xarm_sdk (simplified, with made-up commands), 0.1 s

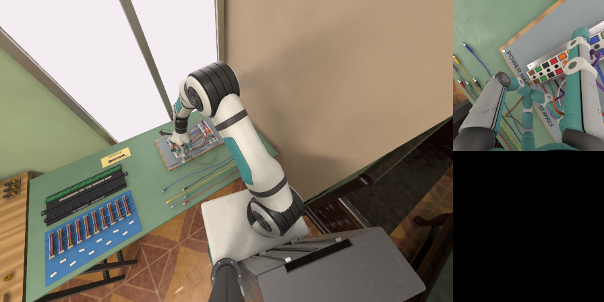R 529 275 67, -20 25 -95, 28 -91 -30, 1, tips 0 -8 132, 101 -33 139, 7 7 132, -6 5 132, -95 -31 142. Base. Camera 9 168 832, 50 -16 -85, -29 -96 0
arm.set_servo_cartesian([528.7, 274.8, 67.4, -162.7, 6.5, 19.2])
arm.set_gripper_position(6)
arm.move_thumb(0.0, -7.8, 131.9)
arm.move_index(100.7, -32.8, 139.3)
arm.move_middle(7.0, 7.5, 131.7)
arm.move_ring(-5.6, 5.2, 132.4)
arm.move_little(-95.1, -31.2, 142.4)
base.move(0.0, 0.0, 0.0)

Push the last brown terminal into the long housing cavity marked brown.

arm.set_servo_cartesian([527.9, 280.9, 81.2, -172.7, 7.2, 18.3])
arm.set_gripper_position(0)
arm.move_thumb(0.0, -5.2, 129.7)
arm.move_index(102.5, -33.6, 137.6)
arm.move_middle(4.5, 6.3, 130.0)
arm.move_ring(-2.1, 2.7, 129.7)
arm.move_little(-95.4, -31.3, 142.3)
base.move(-0.1, 0.0, 0.0)
